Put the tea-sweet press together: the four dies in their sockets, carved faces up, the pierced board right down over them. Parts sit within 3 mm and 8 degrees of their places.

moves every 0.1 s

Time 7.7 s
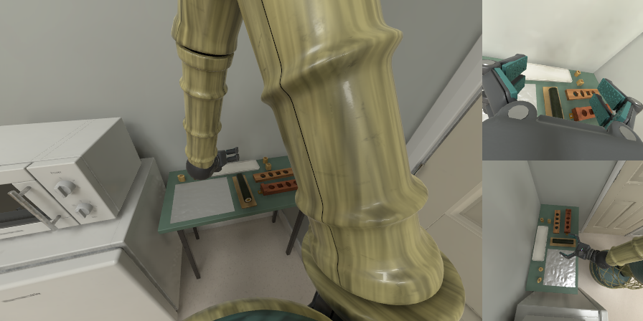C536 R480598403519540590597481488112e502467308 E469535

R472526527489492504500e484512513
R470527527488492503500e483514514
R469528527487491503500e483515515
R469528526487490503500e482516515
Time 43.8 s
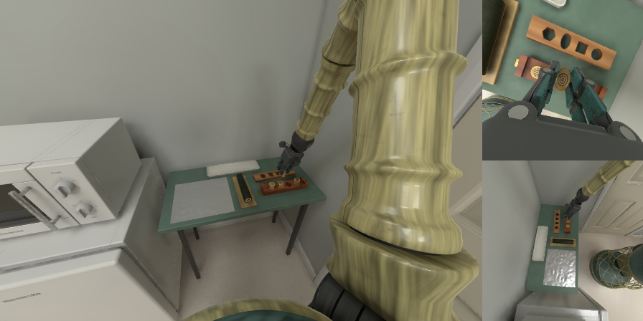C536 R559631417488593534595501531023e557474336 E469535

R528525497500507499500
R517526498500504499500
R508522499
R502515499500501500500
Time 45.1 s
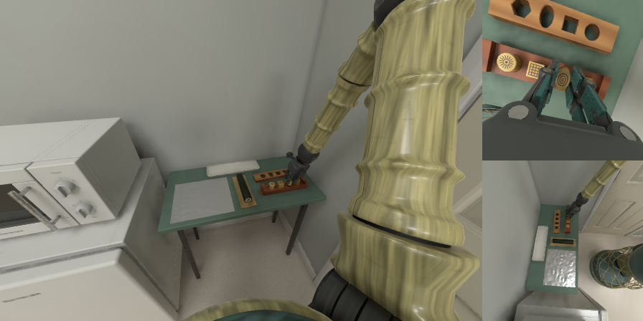C536 R568645416491594534597500524023e574483344 E469535

R500508500
R499508500
R499508499
R500508499
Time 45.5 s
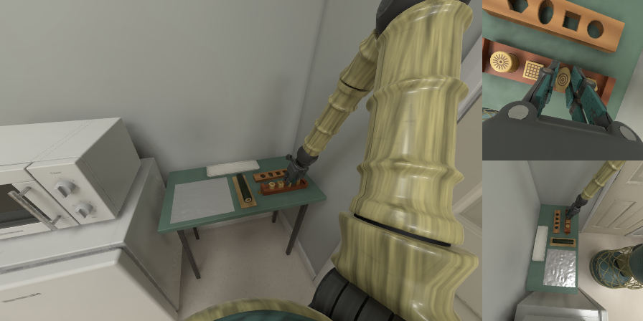C536 R568649416492594534597500524023e578486346 E469535

R500506499
hold
R499501500
hold
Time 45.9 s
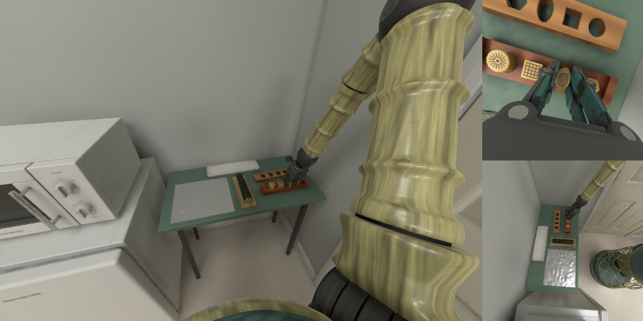C536 R568650416492594534597500524023e580487347 E469535

R499501500499500500512
hold
hold
hold
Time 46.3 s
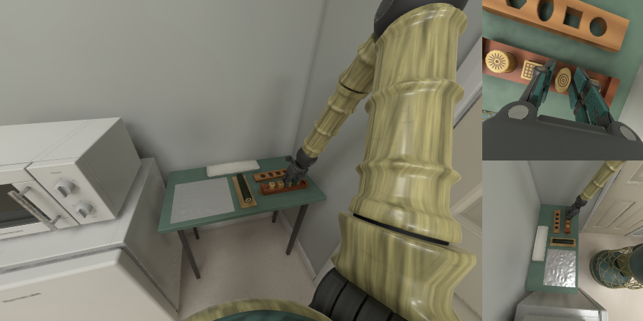C536 R568651416492594533597500524035e578487347 E469535

R500498499
R500494500
R499489500
R498482501500498499500
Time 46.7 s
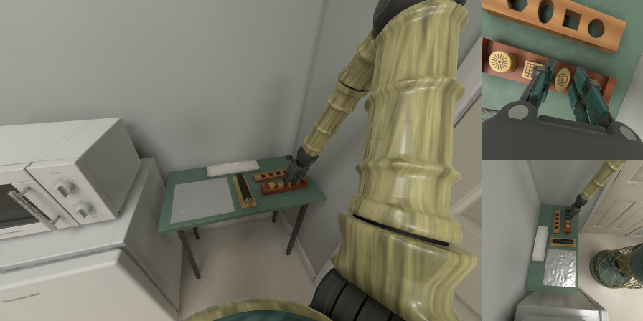C536 R568649416491594533597500524035e576485346 E469535

R498477503499494499500
R495477506498488499500
R493482510496482498540e464493500
R492489512495478497540e470501506
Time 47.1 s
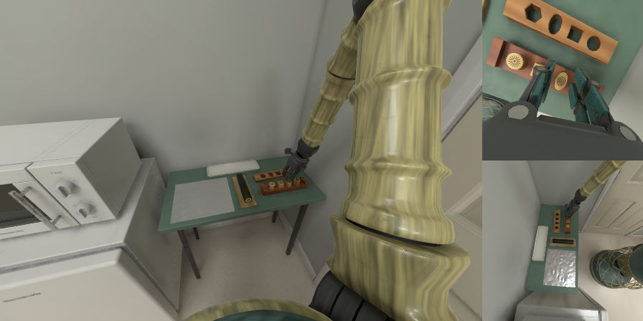C536 R566639419488595529591499541038e561480344 E469535

R492494514495475497540e469506511
R491497514496475497530e468509514
R490498514496475497500e467511515
R491499514496475496500e469513514
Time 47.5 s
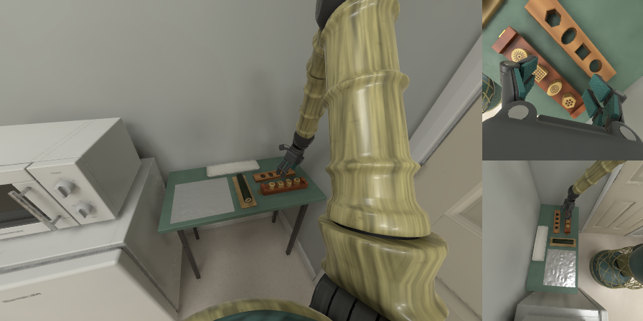C536 R562638425484597516570499572088e547484349 E469535

R492500514497475496500e469514514
R491500514497475496500e469515513
R490501514498475495500e469516512
R491502514499475495500e466517512
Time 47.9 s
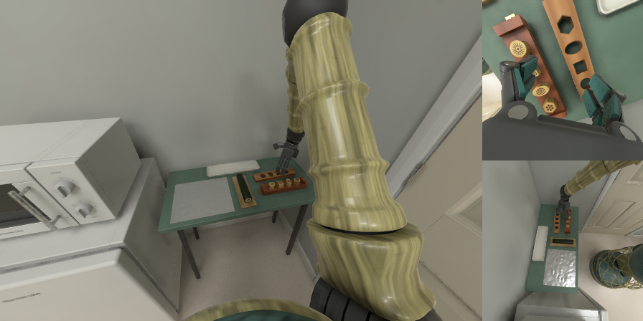C536 R558638431487599506537499593088e534490355 E469535

R491502514499475495500e465518511
R491504514499475494500e469518510
R492505514499475494500e471519508
R492507513500477495500e474518508
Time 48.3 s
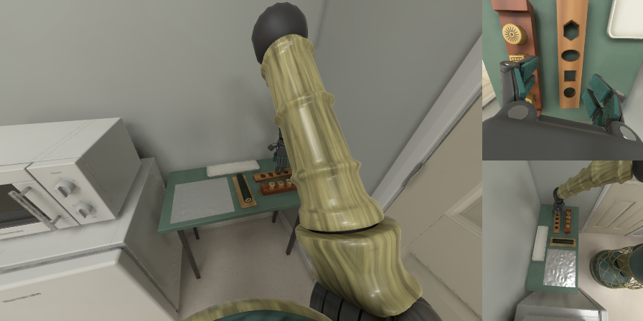C536 R554640437494600500500500600088e519498359 E469535

R493509512500480496500e475519508
R495509508500485497500e482514506
R497508504501491498500e493508504
R499504502501496499500e499503501
